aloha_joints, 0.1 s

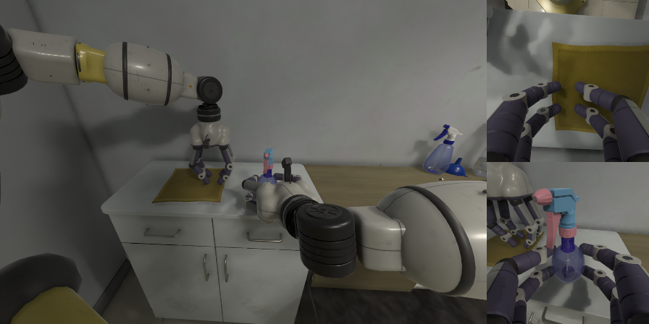R joints 106 13 -97 124 -152 71 5, 657 195 75, 76 54 -35, 58 -82 0, 50, tips 30 -38 233, 29 38 233, -29 44 234, -29 -44 234. L joints -34 139 37 99 -53 77 151, 681 435 38, 0 0 -100, -45 89 0, 30, tips 30 27 235, 29 -28 235, -29 -28 235, -29 28 235. Torso joints 401. Camera 164 41 430, 80 40 -45, 45 -89 0
[-0.591, 2.428, 0.646, 1.720, -0.918, 1.338, 2.633, 0.15, 0.030, 0.027, 0.235, 0.029, -0.028, 0.235, -0.029, -0.028, 0.235, -0.029, 0.028, 0.235, 1.849, 0.234, -1.690, 2.168, -2.651, 1.242, 0.080, 0.25, 0.030, -0.038, 0.233, 0.029, 0.038, 0.233, -0.029, 0.044, 0.234, -0.029, -0.044, 0.234, 0.401]

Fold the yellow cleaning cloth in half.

[-0.577, 2.434, 0.649, 1.706, -0.903, 1.358, 2.624, 0.15, 0.030, 0.028, 0.235, 0.029, -0.028, 0.235, -0.029, -0.028, 0.235, -0.029, 0.028, 0.235, 1.849, 0.234, -1.690, 2.168, -2.651, 1.242, 0.080, 0.18, 0.029, -0.028, 0.230, 0.030, 0.023, 0.229, -0.028, 0.026, 0.229, -0.028, -0.026, 0.229, 0.401]
